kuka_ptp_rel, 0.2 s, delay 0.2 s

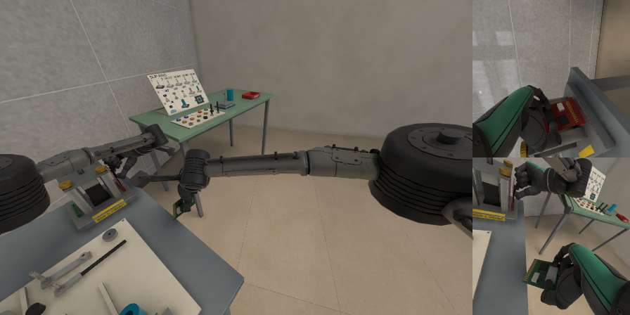R joints 109 2 -102 87 63 -55 76, 503 206 826, -9 16 -98, 90 43 -1, 16, tips 17 25 107, 17 67 108, 6 44 68, -10 42 60, -22 40 55. L joints 102 39 -103 55 42 -108 54, 578 497 848, -65 44 -63, -52 -85 -6, 16, tips 17 -25 107, 18 -67 108, 7 -44 67, -10 -42 60, -22 -40 54. Torso joints 153. Base. Head 6 21. Camera 203 10 1209, 81 10 -57, 10 -99 -3

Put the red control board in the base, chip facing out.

R: GRIP(13.1)
L: PTP_REL {A1 -0.30, A2 -0.48, A3 0.33, A4 -1.67, A5 0.63, A6 0.58, A7 -1.55}
L: GRIP(12.9)
L: SET_thumb({thumb_x 1.5, thumb_y 0.1, thumb_z -0.2})
L: SET_middle({middle_x 0.5, middle_y 0.3, middle_z 1.4})
